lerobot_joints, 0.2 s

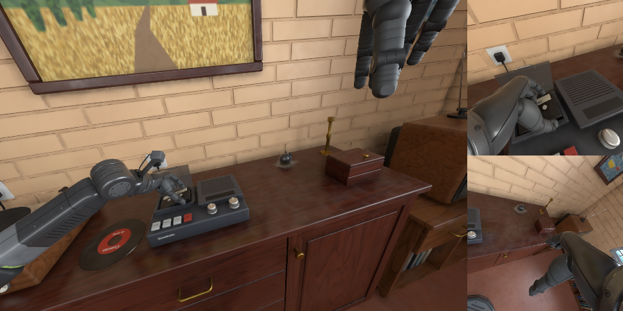R joints 151 7 -72 67 -86 112 -117, 437 15 388, 0 0 -100, 100 0 0, 96, tips 15 -12 123, 21 106 124, 4 106 125, -13 107 122, -28 104 102. L joints -44 79 78 123 68 -71 77, 459 459 81, 38 -31 -87, -71 -70 -6, 42, tips 17 -8 124, 15 -86 125, 6 -45 63, -10 -43 56, -22 -42 51. Torso joints 150. Camera 187 51 400, 76 50 -41, 50 -86 -11
{"right_j1.pos": 150.7, "right_j2.pos": 6.8, "right_j3.pos": -72.3, "right_j4.pos": 67.3, "right_j5.pos": -86.4, "right_j6.pos": 111.8, "right_j7.pos": -117.1, "right_grip.pos": 100, "right_thumb_x.pos": 14.9, "right_thumb_y.pos": -12.0, "right_thumb_z.pos": 123.1, "right_index_x.pos": 21.1, "right_index_y.pos": 105.6, "right_index_z.pos": 124.2, "right_middle_x.pos": 3.9, "right_middle_y.pos": 106.3, "right_middle_z.pos": 125.3, "right_ring_x.pos": -12.6, "right_ring_y.pos": 106.7, "right_ring_z.pos": 121.6, "right_little_x.pos": -28.2, "right_little_y.pos": 104.4, "right_little_z.pos": 102.2, "left_j1.pos": -44.0, "left_j2.pos": 78.6, "left_j3.pos": 78.0, "left_j4.pos": 123.1, "left_j5.pos": 67.8, "left_j6.pos": -71.0, "left_j7.pos": 77.0, "left_grip.pos": 44, "left_thumb_x.pos": 16.6, "left_thumb_y.pos": -8.0, "left_thumb_z.pos": 124.4, "left_index_x.pos": 15.0, "left_index_y.pos": -85.6, "left_index_z.pos": 125.4, "left_middle_x.pos": 6.3, "left_middle_y.pos": -44.7, "left_middle_z.pos": 63.0, "left_ring_x.pos": -10.1, "left_ring_y.pos": -43.2, "left_ring_z.pos": 55.8, "left_little_x.pos": -22.0, "left_little_y.pos": -41.7, "left_little_z.pos": 51.1, "t1.pos": 150.2}

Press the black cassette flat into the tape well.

{"right_j1.pos": 150.8, "right_j2.pos": 6.8, "right_j3.pos": -72.3, "right_j4.pos": 67.3, "right_j5.pos": -86.4, "right_j6.pos": 111.8, "right_j7.pos": -117.1, "right_grip.pos": 100, "right_thumb_x.pos": 14.9, "right_thumb_y.pos": -12.0, "right_thumb_z.pos": 123.1, "right_index_x.pos": 21.1, "right_index_y.pos": 105.6, "right_index_z.pos": 124.3, "right_middle_x.pos": 3.9, "right_middle_y.pos": 106.3, "right_middle_z.pos": 125.3, "right_ring_x.pos": -12.6, "right_ring_y.pos": 106.7, "right_ring_z.pos": 121.6, "right_little_x.pos": -28.2, "right_little_y.pos": 104.3, "right_little_z.pos": 102.2, "left_j1.pos": -44.1, "left_j2.pos": 78.5, "left_j3.pos": 77.9, "left_j4.pos": 123.2, "left_j5.pos": 67.5, "left_j6.pos": -70.8, "left_j7.pos": 77.1, "left_grip.pos": 49, "left_thumb_x.pos": 15.4, "left_thumb_y.pos": -4.8, "left_thumb_z.pos": 124.4, "left_index_x.pos": 14.8, "left_index_y.pos": -89.1, "left_index_z.pos": 125.4, "left_middle_x.pos": 6.3, "left_middle_y.pos": -44.7, "left_middle_z.pos": 62.9, "left_ring_x.pos": -10.2, "left_ring_y.pos": -43.5, "left_ring_z.pos": 55.5, "left_little_x.pos": -21.6, "left_little_y.pos": -41.7, "left_little_z.pos": 51.2, "t1.pos": 150.1}
